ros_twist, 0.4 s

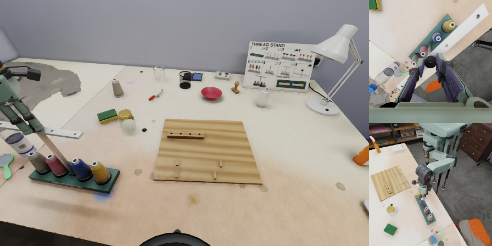R 637 364 1037, 0 0 -100, -90 -44 0, 26. Base. Camera 238 -12 1347, 73 -11 -67, -15 -99 0

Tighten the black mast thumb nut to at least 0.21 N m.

twist: {linear: {x: -0.001, y: 0.001, z: 0.000}, angular: {x: 0.01, y: 0.00, z: -1.97}}
gripper: {position: 0.000}
cmd_vel: {linear: {x: 0.000, y: 0.000}, angular: {z: 0.000}}
